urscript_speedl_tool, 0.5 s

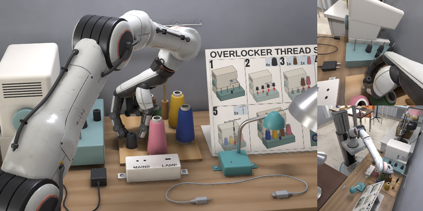R -84 701 1315, -5 96 -27, -88 9 47, 33, tips 21 39 176, 34 93 178, 9 94 178, -14 57 94, -30 56 84. Base. Camera 746, -1 43 90, 100 1 0

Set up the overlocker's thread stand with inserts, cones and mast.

speedl(in_tool([-0.003, 0.001, 0.008, 0.00, 0.00, 0.00]), a=5)
rq_move(195)
set_thumb([0.000, 0.005, 0.000])
set_index([0.000, -0.004, 0.000])
set_middle([0.000, -0.004, 0.000])
set_ring([0.000, 0.000, 0.000])
set_little([0.000, 0.000, 0.000])
set_base([0.000, 0.000, 0.000])
